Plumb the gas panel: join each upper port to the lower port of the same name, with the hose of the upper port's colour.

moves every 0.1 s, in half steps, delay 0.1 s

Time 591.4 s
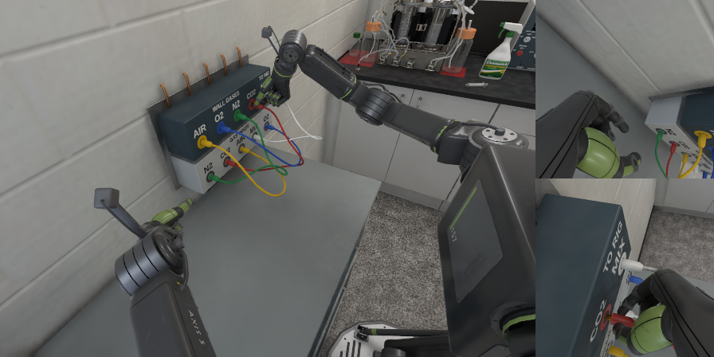C541 R486600458430571489543553573002t514536623i518559625m507545562r490543556l478542551e572594435 L449601346529527592579439493017t515476624i515431625m507457574r490460566l479461559e499571237

Rt502512495i501489495
hold
Rt499497502i497505503m500498512r500497510l501497509
Rt500497503
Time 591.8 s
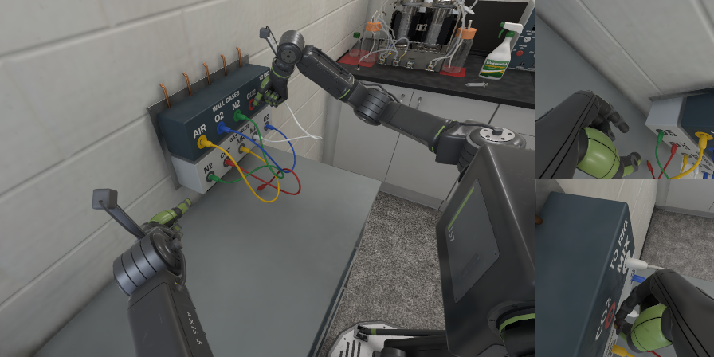C541 R485600458430571489542553573000t515542622i519551622m507545562r490543556l478542551e571594435 L448601346529527592579439493017t515476624i515431625m507457574r490460566l479461559e499570237

Rt500499502i498502502
Rt500502501i500497501
Rt500504500
Rt500503499i501496498
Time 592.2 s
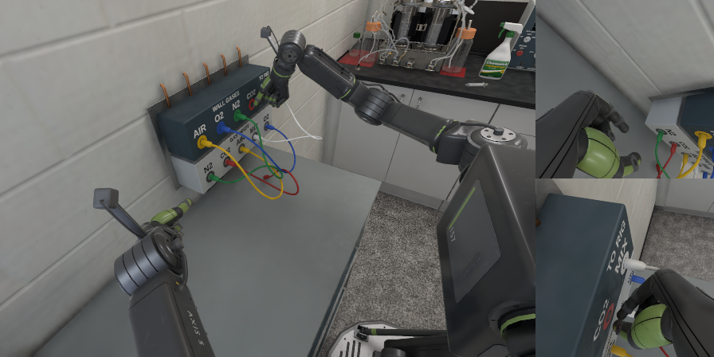C541 R485600458430571489542553573000t515540624i516555626m507543574r490540566l479539560e572594435 L449601346529527592579439493017t515476624i515431625m507457574r490460566l479461559e499570237

Rt501513496i502487495m500500498r500500498l500501498
Rt502518493i503482492m500500497l501500498
R506498494t502514495i503486495r500500498l501500498
R513498487498500499500t501501498i500498498m499500500r501500500l501500500
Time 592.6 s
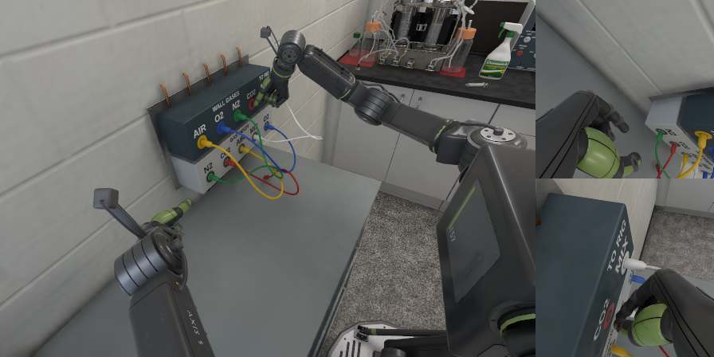C541 R485600458430571489542553573000t515543624i518552626m507544572r490540564l479539558e572594435 L449601346529527592579439493017t515476624i515431625m507457574r490460566l479461559e499570237

R525500476498500496500t500488500i496509500m500500502r500500502l500500502
R537500464497500493500t499485500i497514500m500500503
R545508455495500490500i497512501e525494513
R550516449491500487500e534488517
